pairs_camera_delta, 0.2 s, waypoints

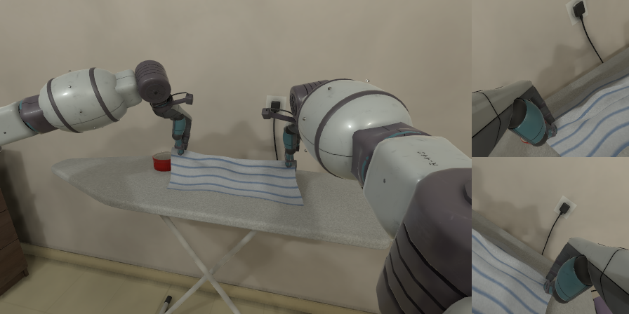R 165 10 760, -2 87 49, 18 -48 86, 0, tips 23 49 152, 25 68 153, 9 56 79. L -181 -27 822, -4 93 37, -18 35 -92, 0, tips 23 -49 152, 25 -68 154, 9 -56 78. Camera 1267, 4 -93 -37

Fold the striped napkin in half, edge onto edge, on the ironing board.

R: position x=+12 y=-63 z=-3 rotation rx=+15.7 ry=+1.5 rz=-2.2 thumb thumb_x=+1 thumb_y=+17 thumb_z=-7 index index_x=+4 index_y=-17 index_z=-7 middle middle_x=+0 middle_y=+0 middle_z=+0 | L: position x=+2 y=-68 z=-5 thumb thumb_x=+1 thumb_y=-19 thumb_z=-7 index index_x=+3 index_y=+19 index_z=-8 middle middle_x=+0 middle_y=+1 middle_z=+0
